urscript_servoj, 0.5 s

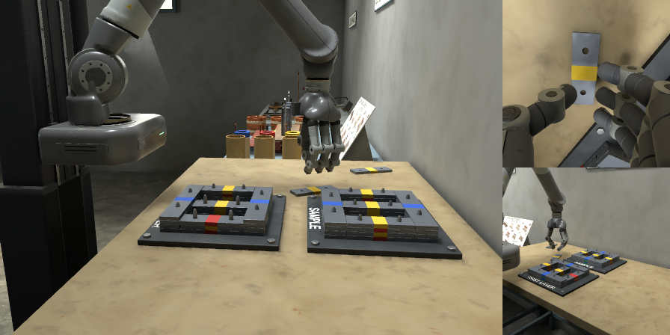R joints -19 28 -6 110 -9 50 59, 551 122 79, -1 0 -100, 49 -87 0, 21, tips 0 -23 176, 30 21 178, 0 21 178, -30 21 178. Torso joints 771. Base. Camera 529 -980 334, -12 96 -24, 99 12 -1
servoj([-0.3247, 0.4825, -0.0966, 1.9257, -0.1623, 0.8646, 1.0272])
rq_move(220)
set_thumb([0.000, -0.023, 0.176])
set_index([0.030, 0.021, 0.178])
set_middle([0.000, 0.021, 0.178])
set_ring([-0.030, 0.021, 0.178])
set_torso([0.771])
set_base([0.000, 0.000, 0.0000])

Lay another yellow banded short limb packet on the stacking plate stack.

servoj([-0.3217, 0.5056, -0.0930, 1.9309, -0.1460, 0.8254, 1.0328])
rq_move(219)
set_index([0.030, 0.020, 0.178])
set_base([0.000, 0.000, 0.0005])
